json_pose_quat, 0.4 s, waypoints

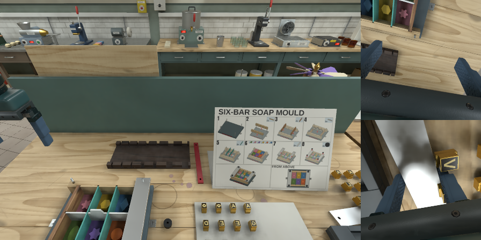R 403 -631 14, 3 1 -100, 100 5 3, 51. L 425 370 315, 0 0 -100, 0 100 0, 110. Base. Head 0 36. Camera 121 -2 594, 81 0 -59, 0 -100 0
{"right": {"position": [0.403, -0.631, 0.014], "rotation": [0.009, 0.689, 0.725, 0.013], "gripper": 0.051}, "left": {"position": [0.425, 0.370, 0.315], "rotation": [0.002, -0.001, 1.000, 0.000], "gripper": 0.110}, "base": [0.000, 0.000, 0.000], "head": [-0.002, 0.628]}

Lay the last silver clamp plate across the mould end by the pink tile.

{"right": {"position": [0.387, -0.632, 0.014], "rotation": [-0.002, 0.691, 0.722, -0.001], "gripper": 0.039}, "left": {"position": [0.421, 0.371, 0.317], "rotation": [0.000, -0.001, 1.000, -0.001]}, "base": [0.000, 0.000, -0.001]}
